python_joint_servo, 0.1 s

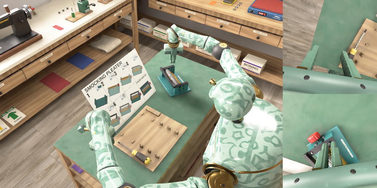R joints 113 55 -100 55 -123 115 -160, 580 -513 115, -1 -1 -100, -86 -51 1, 8. L joints 124 45 -99 90 146 -119 85, 542 260 184, 0 0 -100, 0 -100 0, 52. Torso joints 248. Base. Camera 107 659 1097, 37 -60 -71, -87 -49 -4
right.servo_j([1.977, 0.955, -1.740, 0.954, -2.149, 2.012, -2.787])
right.gripper.move(0.008)
left.servo_j([2.161, 0.780, -1.735, 1.567, 2.545, -2.072, 1.482])
left.gripper.move(0.052)
torso.move(0.248)
base.move(0.000, 0.000, 0.000)

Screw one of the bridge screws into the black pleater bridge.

right.servo_j([1.959, 0.970, -1.739, 0.994, -2.134, 1.981, -2.851])
right.gripper.move(0.000)
